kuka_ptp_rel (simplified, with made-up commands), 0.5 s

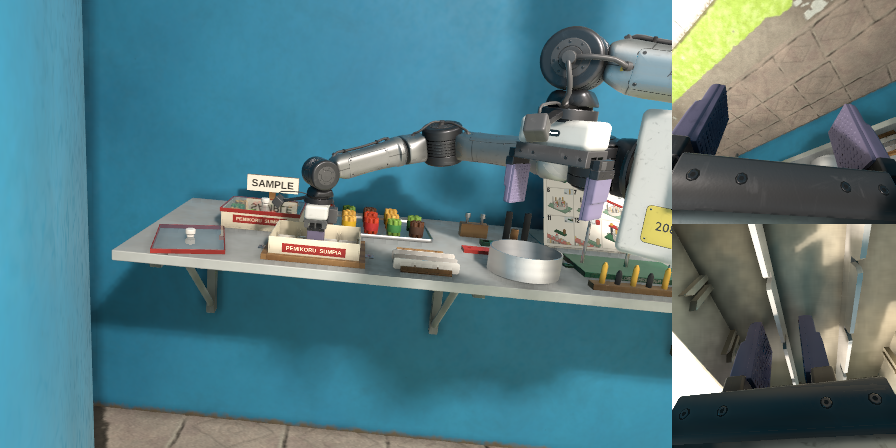R joints 82 90 -98 75 94 -75 27, 363 -723 30, 0 0 -100, -68 -73 0, 28. L joints 108 4 -89 77 108 -96 74, 513 -71 286, 0 0 -100, 0 -100 0, 94. Torso joints 279. Base. Camera 1176 271 407, -64 -73 -24, -76 64 8

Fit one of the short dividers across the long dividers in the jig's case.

R: PTP_REL {A1 1.72, A2 1.39, A3 2.67, A4 1.77, A5 -1.43, A6 -4.16, A7 0.68}
R: GRIP(30.1)
